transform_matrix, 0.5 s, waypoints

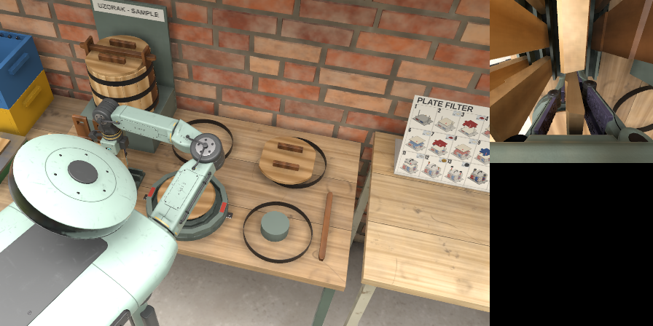R 514 378 141, 0 0 -100, 93 36 0, 14. Base. Camera -174 -586 1423, 56 36 -75, 57 -82 3
matrix: -0.356 0.934 0.002 0.514 0.934 0.356 0.005 0.378 0.004 0.004 -1.000 0.141; gripper: 0.014
base: 0.000 0.000 0.000

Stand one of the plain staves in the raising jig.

matrix: -0.356 0.934 0.001 0.514 0.934 0.356 0.005 0.378 0.004 0.003 -1.000 0.202; gripper: 0.000
